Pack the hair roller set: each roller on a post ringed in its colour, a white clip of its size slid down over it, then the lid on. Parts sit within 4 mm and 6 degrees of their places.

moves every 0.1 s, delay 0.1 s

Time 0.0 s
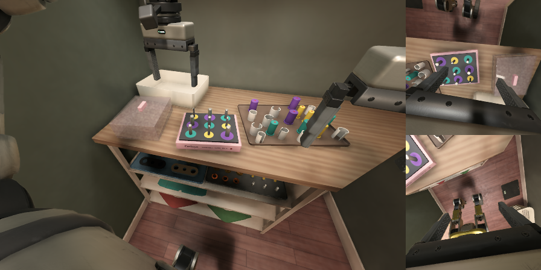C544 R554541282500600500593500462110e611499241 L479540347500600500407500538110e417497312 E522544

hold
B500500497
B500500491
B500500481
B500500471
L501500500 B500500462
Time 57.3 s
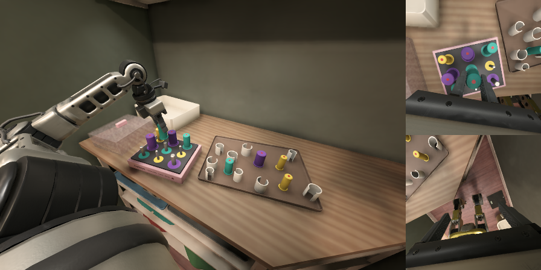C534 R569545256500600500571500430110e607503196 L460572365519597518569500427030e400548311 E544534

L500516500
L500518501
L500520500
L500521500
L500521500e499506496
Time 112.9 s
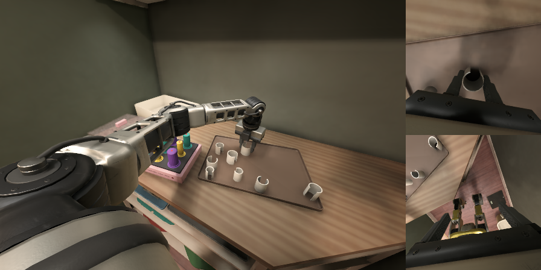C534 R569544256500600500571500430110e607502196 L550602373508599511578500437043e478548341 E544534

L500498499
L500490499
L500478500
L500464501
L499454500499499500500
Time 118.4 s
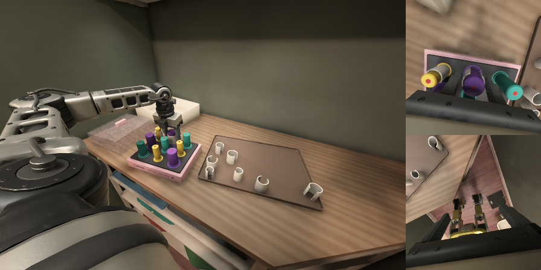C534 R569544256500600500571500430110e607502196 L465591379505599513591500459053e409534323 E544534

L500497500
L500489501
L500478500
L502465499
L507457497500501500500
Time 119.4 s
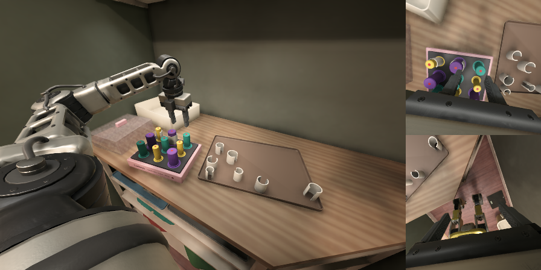C534 R569544256500600500571500430110e607502196 L481570371506599513589501455053e419535331 E544534

L548508476500505499500
L548509476499505500500
L548508477500505500500
L547508477500504500500
L547508476500504499500e540501513
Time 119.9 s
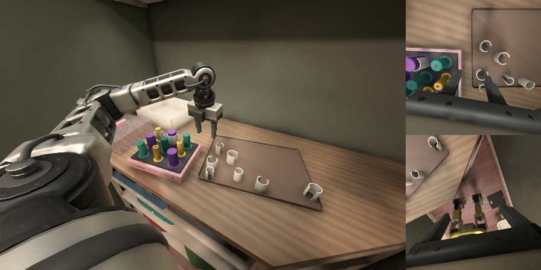C534 R569544256500600500571500430110e607502196 L508574358507599512585501447053e437537340 E544534

L548508476500505499500
L548507477500505500500
L548508477499505500500
L547509476500505499500
L547508476500505499500
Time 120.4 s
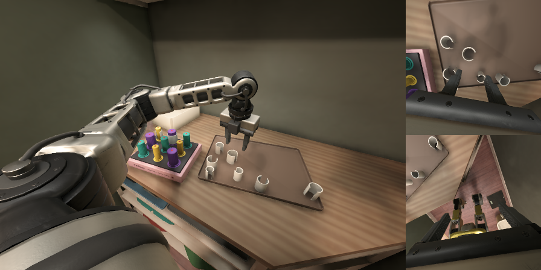C534 R569544256500600500571500430110e606502196 L534578344508599511579501439053e462538344 E544534

L548508477500505500500
L548508476500505500500
L547508476500505499500
L547507477500505499500
L547508477500505500500
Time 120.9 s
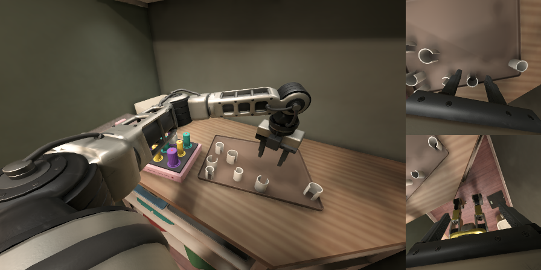C534 R569544256500600500571500430110e606502196 L560582331509599510573500432053e488540338 E544534

L548508476500504500500
L547508477500503499500
L541511480
L533513484
L521513490
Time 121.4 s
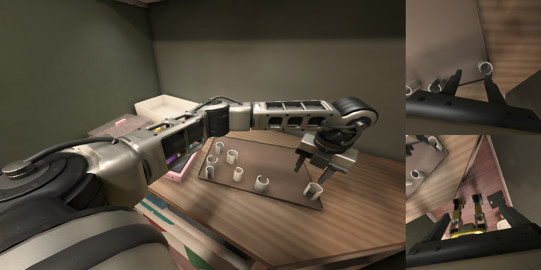C534 R569544256500600500571500430110e606502196 L583587320509599510569500428053e507540327 E544534

L510511496
hold
L500502500
L500500500
hold
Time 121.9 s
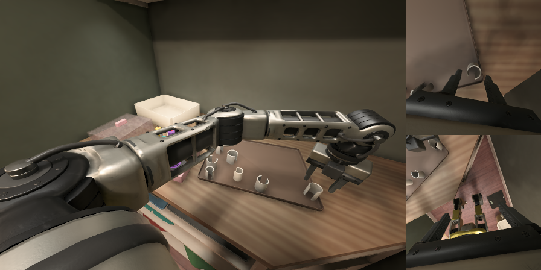C534 R569544256500600500571500430110e606502196 L589591317510599510569500428053e512542323 E544534

hold
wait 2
L501507501500501500500
L501514501
L502520501
L502521502
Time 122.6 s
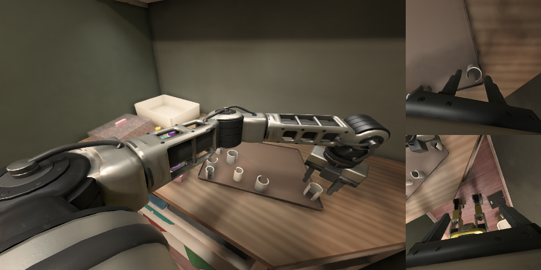C534 R569544256500600500571500430110e606502196 L589595317510599510569500427053e512543322 E544534

L502516502
L501510501
L500505500
hold
hold
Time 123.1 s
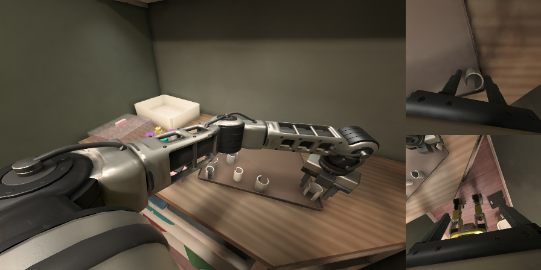C534 R569544256500600500571500430110e607502196 L590602318510599510569500427053e513547321 E544534

L500500500500500500480
hold
hold
hold
L499494501
L498485501
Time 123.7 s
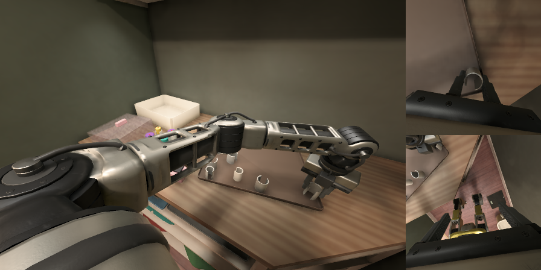C534 R569544256500600500571500430110e607502196 L590602318510599510569500428036e513547321 E544534

L490476505
L478470511
L467472517
L459480520
L455487523
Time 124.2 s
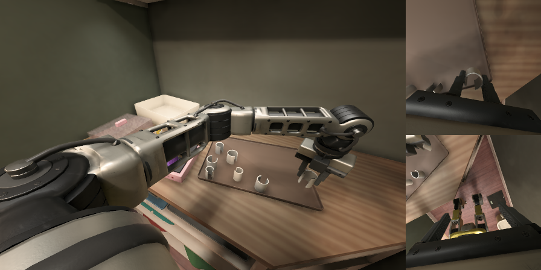C534 R569544256500600500571500430110e607502196 L579588323511599510569500427036e500541332 E544534

L453489523
L453490523
L453490523
L454490523
L454490523
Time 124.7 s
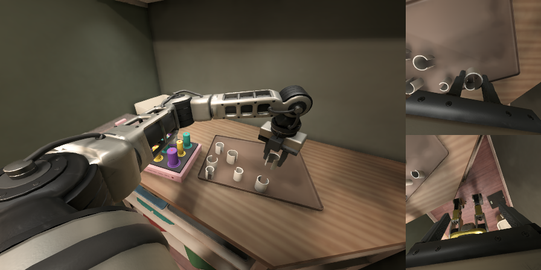C534 R569544256500600500571500430110e607502196 L553582336511599510569500427036e474540342 E544534

L454490523
L454490523
L453490523
L453490523
L454490523
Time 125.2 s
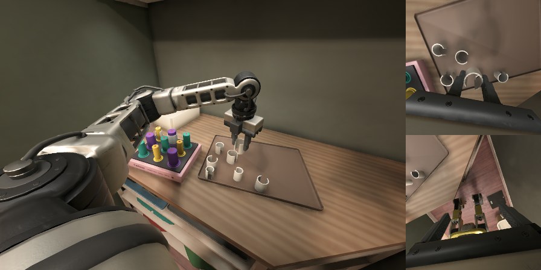C534 R569544256500600500571500430110e607502196 L527576349510599510569500427036e449538343 E544534

L454490523
L454490523
L454490523
L454490523e466493486
L454490523e469493484
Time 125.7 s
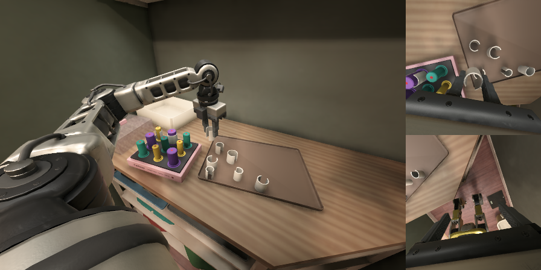C534 R569544256500600500571500430110e607502196 L502571362510599510569500427036e428535336 E544534

L457494522
L462501519
L473506514
L486509507
L495509502
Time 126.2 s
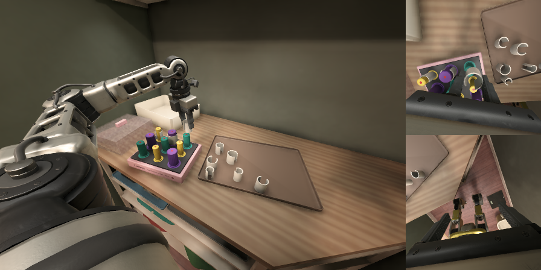C534 R569544256500600500571500430110e607503196 L482571372510599509569500427036e417535330 E544534

hold
hold
hold
hold
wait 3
L500507501
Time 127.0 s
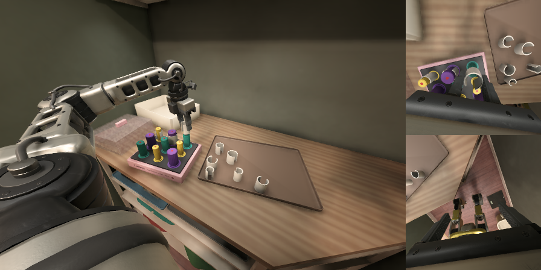C534 R569544256500600500571500430110e607503196 L482573372510599510569500427036e417535330 E544534

L500515501
L500521500
L500524499
L500527500
L500529500
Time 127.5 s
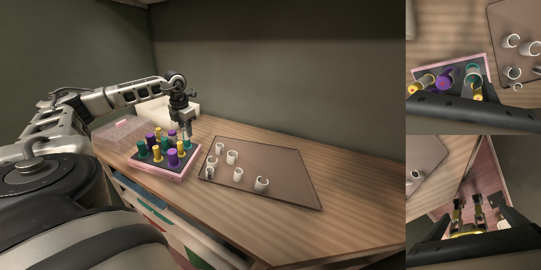C534 R569544256500600500571500430110e607503196 L482583373510599510569500427036e415536329 E544534

L499524500
L499519500
L499515500
L499513500
L499514500
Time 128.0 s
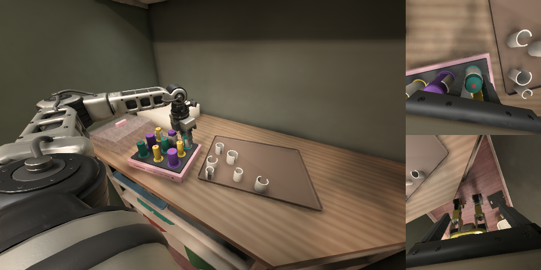C534 R569544256500600500571500430110e607503196 L482591373511599510569500427036e415537329 E544534

L499517500
L499518500
hold
hold
L499510500
L499503500499500501510
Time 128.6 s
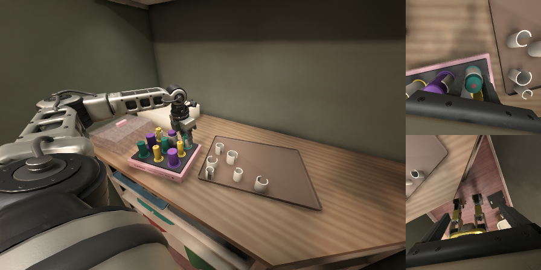C534 R569544256500600500571500430110e607503196 L482590373511599511569500427036e415537329 E544534

L499501499
hold
hold
L500497500
L500489501
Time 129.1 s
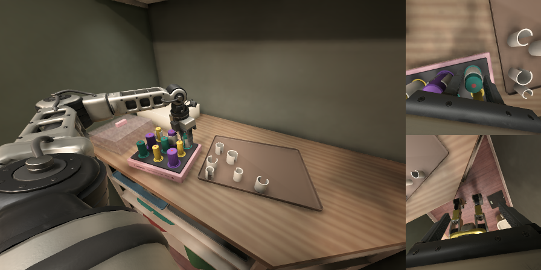C534 R569544256500600500571500430110e607502196 L482591372510599510569500427046e415537328 E544534

L500479500
L502466499
L505459496
L517467486
L529482475500500501513
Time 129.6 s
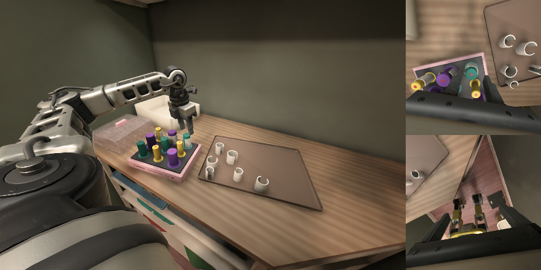C534 R569544256500600500571500430110e607502196 L485574369510599510569500427046e418535330 E544534

L535500470e518500512
L537513469e518502512
L535523469e518504511
L532528472
L523530480
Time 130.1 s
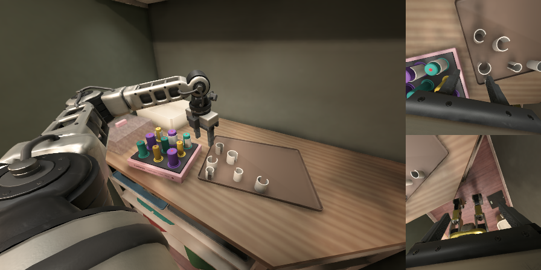C534 R569544256500600500571500430110e607502196 L504581353509599510569501428059e428537337 E544534

L514531488
L506525495
L502516498
L500507500
hold
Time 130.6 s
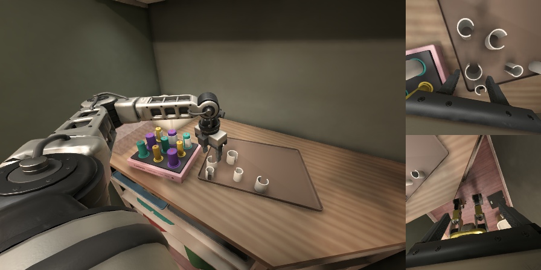C534 R569544256500600500571500430110e607502196 L508592349509599510569501427059e431540338 E544534

hold
L499500500
hold
L500500500
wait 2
L501507501499500499500
L502515502
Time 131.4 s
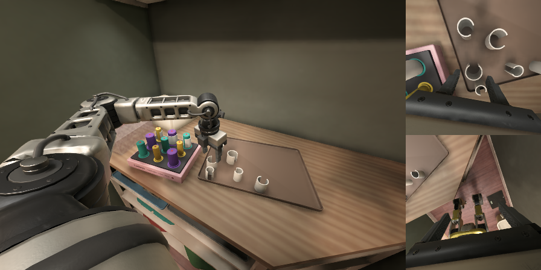C534 R569544256500600500571500430110e607502196 L508592350510599510569500428059e430541337 E544534

L501520502
L502520502
L502516501
L501510501
L501505500
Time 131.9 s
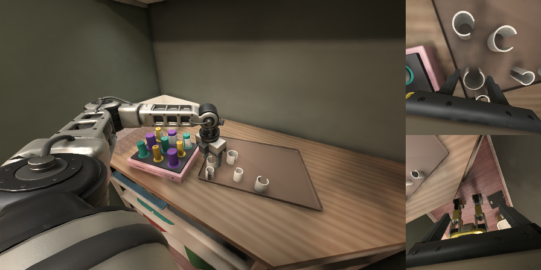C534 R569544256500600500571500430110e607502196 L509601351510599509569500428059e431543338 E544534

hold
hold
L500499500500500500480
hold
hold
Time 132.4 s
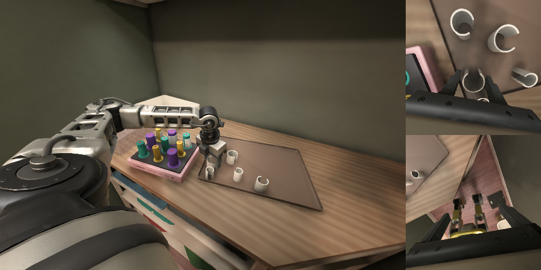C534 R569544256500600500571500430110e607502196 L509602351510599509569499428043e432543338 E544534

hold
L500499500
L500490500
L500479500
L500465500
L499455501
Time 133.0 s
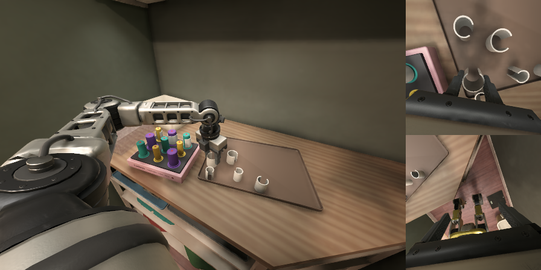C534 R569544256500600500571500430110e607502196 L509596351510599509569500428043e431542338 E544534

L495451502
L488453503
L474463508
L461475512
L454487515
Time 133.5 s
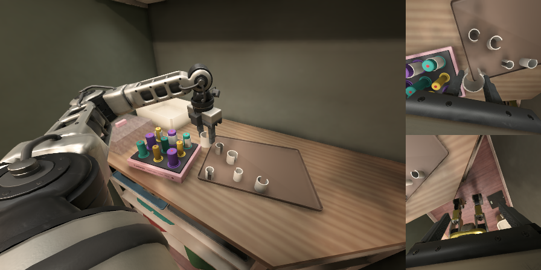C534 R569544256500600500571500430110e607503196 L498571354511599509569499428043e424536334 E544534

L451495516
L450499516
L450499516
L450499516
L450499515e476499476
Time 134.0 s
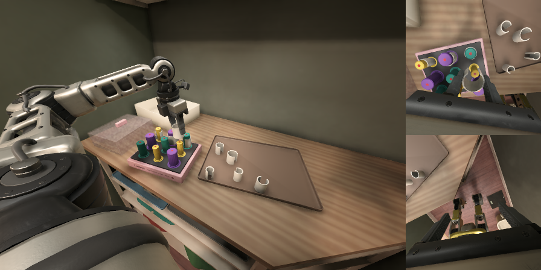C534 R569544256500600500571500430110e607503196 L471569363511599509569499427043e406533320 E544534

L450499515
L451499516
L456502514
L464506511
L477508507
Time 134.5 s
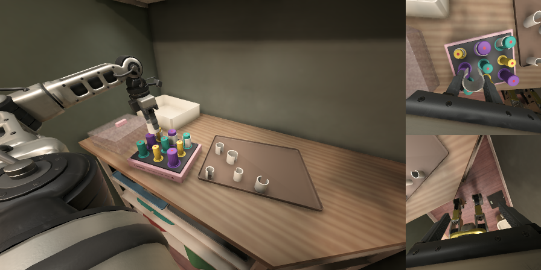C534 R569544256500600500571500430110e607502196 L446570371511599509569499428043e398532310 E544534

L489508504
L496505501
L499502500
hold
hold
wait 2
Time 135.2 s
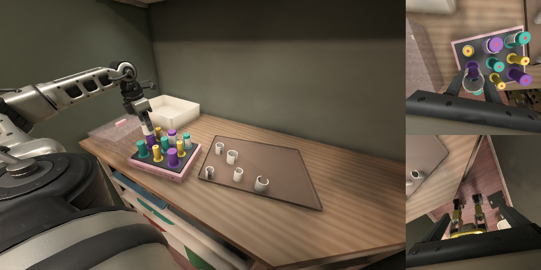C534 R569544256500600500571500430110e607502196 L443572372510599509569500428043e397532308 E544534

hold
L501507500
L501515500
L500521500
L500524500
L500526500
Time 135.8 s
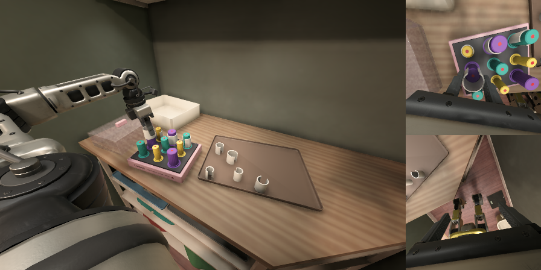C534 R569544256500600500571500430110e607502196 L443580372510599509569500428043e396531308 E544534

L500527500e499503499
L500524500
L500519500
L500515500
L500513500
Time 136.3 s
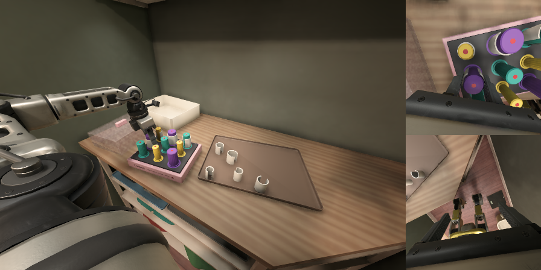C534 R569544256500600500571500430110e607502196 L443590372511599510569500428043e396532308 E544534

L500514499
L500518499
L500519499
hold
hold
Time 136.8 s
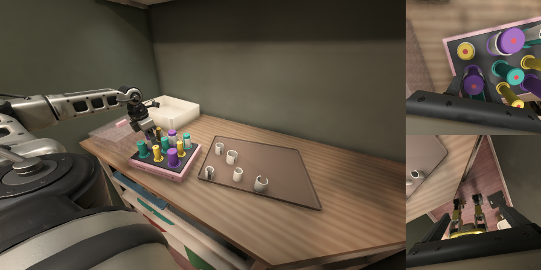C534 R569544256500600500571500430110e606503197 L443591373511599511569500428043e396532308 E544534

L500510499
L500503499498500501510
L500501499
hold
hold
L500497500
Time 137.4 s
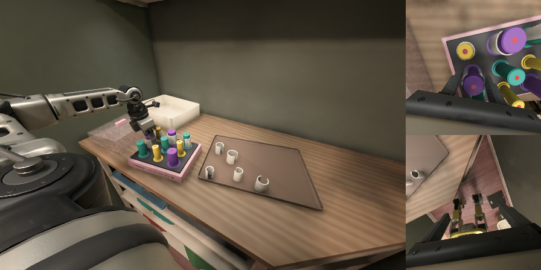C534 R569544256500600500571500430110e607502196 L443590372510599509569500428053e396531307 E544534

L500489500
L500477500
L502463499
L507455498e503504506
L521462491
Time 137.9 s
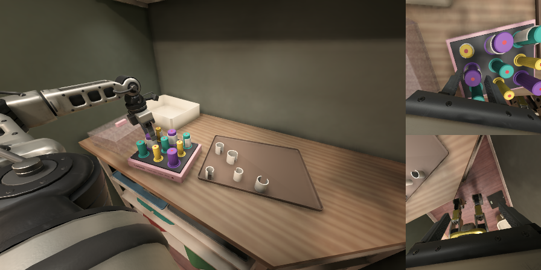C534 R569544256500600500571500430110e607502196 L444578371510599510569500428053e397532308 E544534

L536475484
L546491480
L549503478
L550508478
L550508478
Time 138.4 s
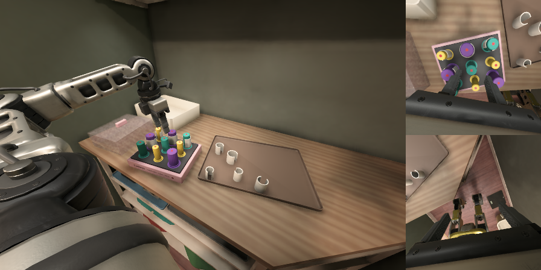C534 R569544256500600500571500430110e607502196 L465570361510599510569500428053e403533317 E544534

L551508478
L551509478
L550509478
L550508478
L550508478e541505526
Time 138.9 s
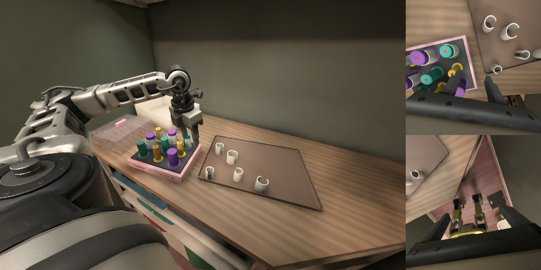C534 R569544256500600500571500430110e607502196 L493575349510599509569500428053e421536333 E544534

L550508478e545502524
L550508478e547505520
L549508478e550506517
L550509478
L550508478
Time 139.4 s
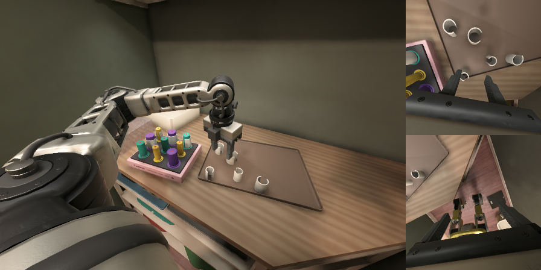C534 R569543256500600500571500430110e606502196 L521579337510599509569500428053e449537343 E544534

L550508478
L548511479
L541517482
L531522486
L518520492
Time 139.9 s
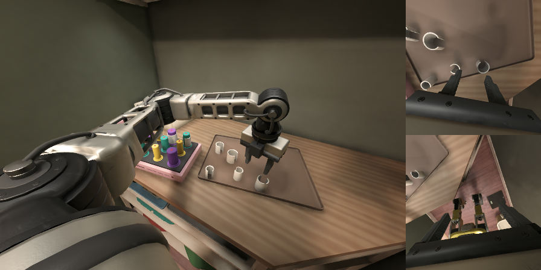C534 R569543256500600500571500430110e606502196 L544584326510599509569500428053e471540343 E544534

L507515497
L501508500
hold
hold
hold
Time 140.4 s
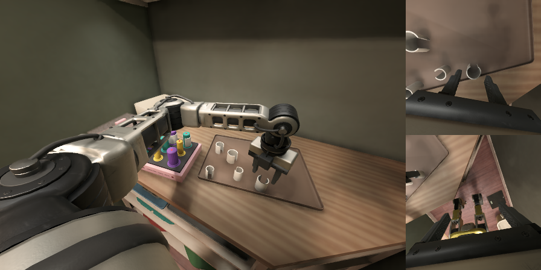C534 R569543256500600500571500430110e606502196 L549591324510599509569500428053e476543342 E544534

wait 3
Re501496500 L501507501
L501514502501501500500
L501519502
L502520501500500500500
L502516501
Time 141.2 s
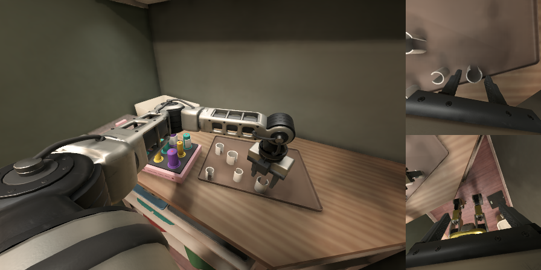C534 R569545256500600500571500430110e607503196 L550599325510599510569500427053e476547341 E544534

L501510501
L500505501
hold
hold
L500499500500500500480
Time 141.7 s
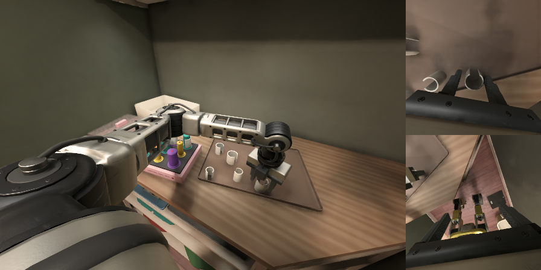C534 R569545256500600500571500430110e607503196 L550603325510599510569500427053e476548341 E544534

hold
hold
hold
L500499500
L500490500
L500478500
